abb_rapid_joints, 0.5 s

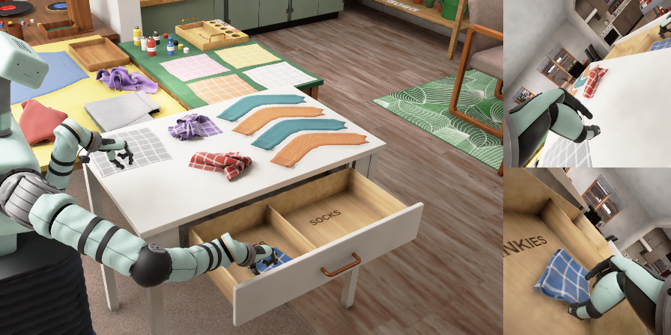R joints 56 68 -68 81 29 -28 79, 653 -371 747, 27 0 -96, 96 2 27, 32, tips 13 9 104, 13 70 105, 5 36 63. L joints 23 -5 -29 146 24 -134 63, 418 86 923, 30 -2 -95, -95 7 -30, 6, tips 13 -26 104, 13 -53 105, 6 -36 63. Torso joints 189. Base. Camera -6 -1325 1853, 45 71 -55, 85 -52 2
T_ROB_R: MoveAbsJ [56.3,67.5,-68.5,81.3,28.8,-28.1,79.5], vmax, fine, tool0;
T_ROB_R: g_MoveTo 31.8;
T_ROB_R: Set_thumb [12.6,8.6,104.1];
T_ROB_R: Set_index [12.9,69.8,105.3];
T_ROB_R: Set_middle [5.4,36.3,62.5];
T_ROB_L: MoveAbsJ [23.2,-4.7,-28.9,146.3,23.6,-134.5,62.6], vmax, fine, tool0;
T_ROB_L: g_MoveTo 6.2;
T_ROB_L: Set_thumb [12.7,-25.8,104.4];
T_ROB_L: Set_index [13.3,-53.2,105.2];
T_ROB_L: Set_middle [5.7,-36.1,62.6];
Set_torso [188.6];
Set_base [0.0,0.0,0.0];

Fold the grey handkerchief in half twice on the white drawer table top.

T_ROB_R: MoveAbsJ [64.7,74.2,-76.3,90.8,40.2,-34.1,79.4], vmax, fine, tool0;
T_ROB_R: g_MoveTo 12.0;
T_ROB_R: Set_thumb [12.7,20.3,104.2];
T_ROB_R: Set_index [12.8,57.2,105.4];
T_ROB_R: Set_middle [5.1,36.5,62.3];
T_ROB_L: MoveAbsJ [23.4,-5.0,-28.8,147.0,23.6,-134.8,62.6], vmax, fine, tool0;
T_ROB_L: g_MoveTo 6.6;
T_ROB_L: Set_thumb [12.6,-25.6,104.2];
T_ROB_L: Set_index [13.2,-53.1,105.2];
T_ROB_L: Set_middle [5.7,-36.1,62.7];
Set_torso [187.4];
Set_base [0.0,0.1,0.0];
